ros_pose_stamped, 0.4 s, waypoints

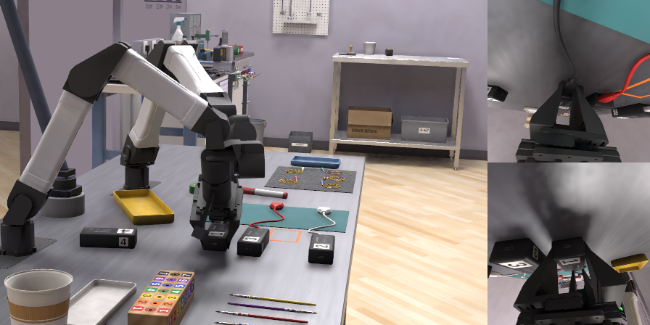R 413 -143 14, -10 49 -86, -98 -19 0, 48. L 389 -36 17, 10 -49 -86, 98 19 1, 19. Camera 860 -1656 484, -25 95 -19, 97 26 3
right_pose: {position: {x: 0.4130, y: -0.1427, z: 0.0138}, orientation: {x: -0.743, y: 0.616, z: 0.202, w: 0.165}}
right_gripper: {position: 0.0481}
left_pose: {position: {x: 0.3888, y: -0.0356, z: 0.0171}, orientation: {x: 0.616, y: 0.744, z: -0.163, w: 0.203}}
left_gripper: {position: 0.0190}

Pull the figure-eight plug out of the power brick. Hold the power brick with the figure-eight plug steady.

right_pose: {position: {x: 0.4127, y: -0.1423, z: 0.0138}, orientation: {x: -0.743, y: 0.612, z: 0.208, w: 0.172}}
right_gripper: {position: 0.0381}
left_pose: {position: {x: 0.3879, y: -0.0354, z: 0.0199}, orientation: {x: 0.619, y: 0.746, z: -0.151, w: 0.194}}
left_gripper: {position: 0.0090}
